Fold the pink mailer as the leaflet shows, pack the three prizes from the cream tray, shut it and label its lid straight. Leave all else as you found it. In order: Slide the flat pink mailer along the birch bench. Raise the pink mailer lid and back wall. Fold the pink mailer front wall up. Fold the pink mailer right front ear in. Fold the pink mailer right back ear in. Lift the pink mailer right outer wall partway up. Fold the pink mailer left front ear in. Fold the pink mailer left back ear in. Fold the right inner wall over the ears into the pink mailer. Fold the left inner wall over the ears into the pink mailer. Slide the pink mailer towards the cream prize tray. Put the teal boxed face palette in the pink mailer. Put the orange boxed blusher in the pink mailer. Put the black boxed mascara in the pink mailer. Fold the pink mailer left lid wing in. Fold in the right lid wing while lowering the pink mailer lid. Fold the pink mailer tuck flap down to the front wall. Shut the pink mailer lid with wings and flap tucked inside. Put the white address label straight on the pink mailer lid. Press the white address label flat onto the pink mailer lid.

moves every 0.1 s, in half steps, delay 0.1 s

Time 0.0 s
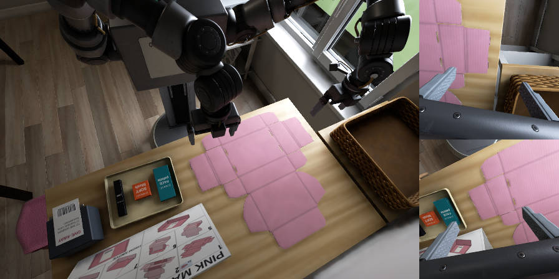C564 R509626317500600500596500527110e449534344 L617642356500600500596500527110e615556416

hold
R500496500 L500496500
R500486500e500486500 L500484500e500486500
R500470500e500470500 L498470500e500470500
R498456500e500458500 L498458500e500458500
R498448500e497454504 L498448502e498452502
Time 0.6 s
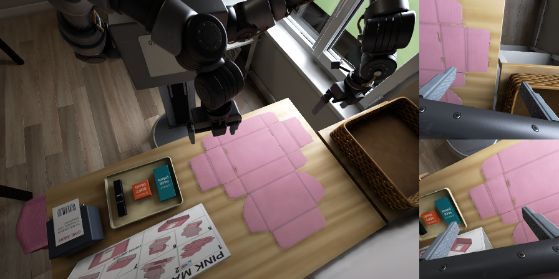C564 R509623317500600500596500527110e449531344 L617638356500600500596500527110e615553416

R498448500e497454504 L500446500e498452502
R500454502e500456502 L500454500e498456500
R500458500e500458500 L500460500e500458500
R500460500e500458498 L500460500e500458500
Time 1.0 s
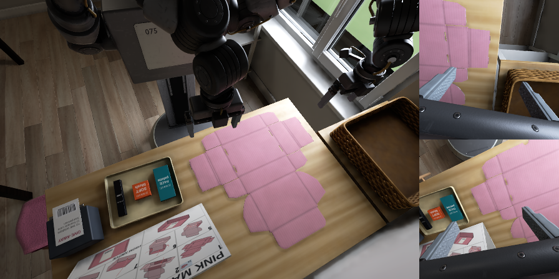C564 R509613317500600500596500527110e448521345 L616628356500600500596500527110e614543416

R498460500e500458498 L500458500e500458500
R498456500e500456500 L500456500e500458500
R500456500e500456500 L500456500e500458500
R500456500e500456500 L500456500e500456500
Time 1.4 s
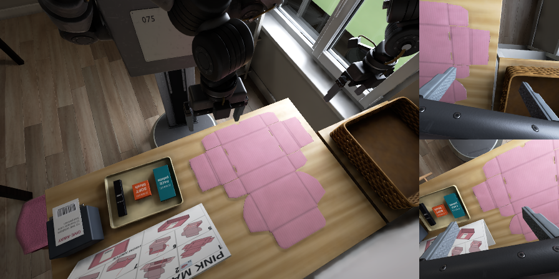C564 R509604317500600500596500527110e448512345 L617619356500600500596500527110e614534416

R500460500e500458498 L500458500e500458500
R500462500e500460498 L500462500e502460500
R500472500e503464494 L498472500e504466499
Re503478496 L498486500
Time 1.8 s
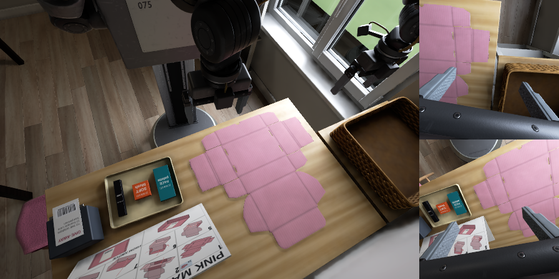C564 R509595317500600500596500527110e449503344 L617610356500600500596500527110e614525416

hold
R500500500 L500500500
hold
hold
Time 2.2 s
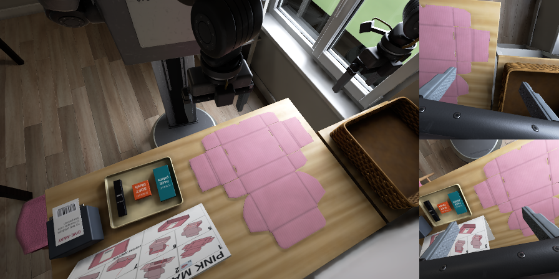C564 R509594317500600500596500527110e449501344 L617609356500600500596500527110e615523416

hold
hold
R500502498500504498500
R500508498503510494500
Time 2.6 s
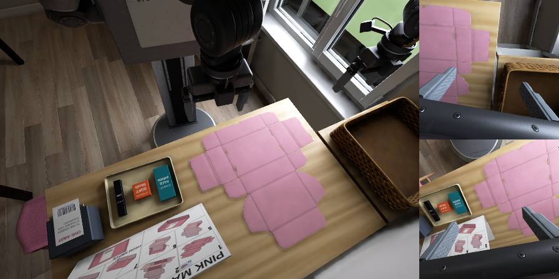C564 R509593317500600500596500527110e449501344 L616609356500600500596500527110e615523416

R499516496506516489500
R497524493510524485500e460522444
R495530491513532482500e448532428
R495534489515542478500e435542416
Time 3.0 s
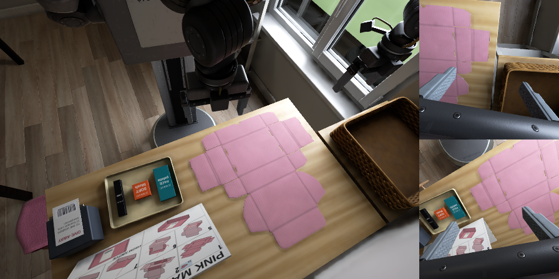C564 R509597317507600503598493516110e444503337 L617609356500600500596500527110e615523416

R492536485518548474500e426552411
R488540482522556473500e412568407
R481542475526566473500e402584407
R474544468528572474500e393600412
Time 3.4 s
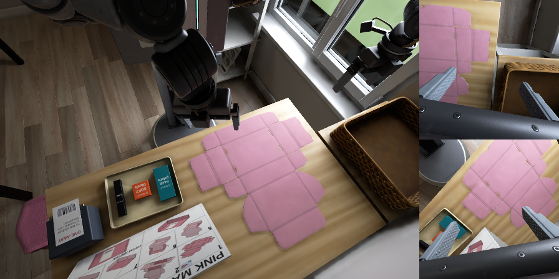C564 R508604314527596510595476480110e429514319 L617609356500600500596500527110e615523416

R465544461528576474500e388608425
R454548455530580476500e381616440
R440550451530584476500e375622456
R429550447529584478500e374618476
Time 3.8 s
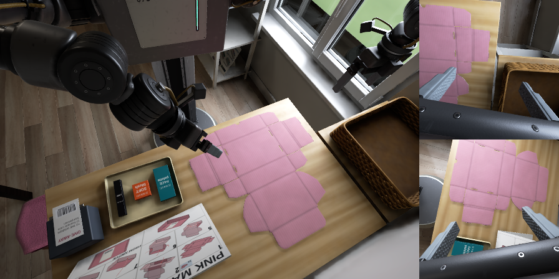C564 R501614306550586508563470428110e406536303 L617609356500600500596500527110e615523416

R417550446527582480500e378616494
R410550449525580483500e383608509
R402550452522578485500e392600523
R401546459518572486500e400580534
